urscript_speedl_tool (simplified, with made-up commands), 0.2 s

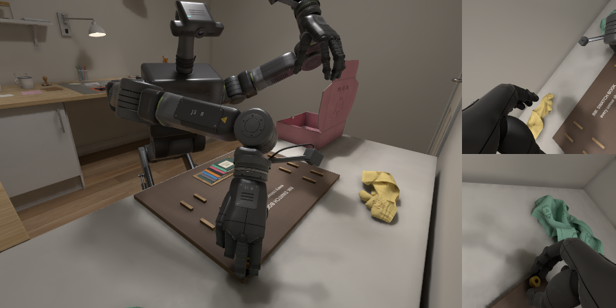R 45 334 296, 0 100 0, -21 0 -98, 23, tips 14 28 124, 24 65 125, 6 66 125, -10 40 66, -21 39 60. L 215 54 653, 0 100 0, -47 0 88, 96, tips 15 12 123, 21 -106 124, 4 -106 125, -13 -107 122, -28 -104 102. Camera 1121, 2 42 91, 100 -4 0

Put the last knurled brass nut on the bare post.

right: speedl(in_tool([0.000, 0.000, 0.000, 0.00, 0.00, 0.00]), a=5)
right: rq_move(206)
right: set_thumb([0.004, 0.019, 0.001])
right: set_index([-0.005, -0.015, 0.000])
right: set_middle([0.000, -0.020, 0.000])
right: set_ring([0.000, 0.000, 0.000])
right: set_little([0.000, 0.000, 0.000])
left: speedl(in_tool([0.000, 0.000, 0.000, 0.00, 0.00, 0.00]), a=5)
left: rq_move(0)
left: set_thumb([0.000, 0.000, 0.000])
left: set_index([0.000, 0.000, 0.000])
left: set_middle([0.000, 0.000, 0.000])
left: set_ring([0.000, 0.000, 0.000])
left: set_little([0.000, 0.000, 0.000])
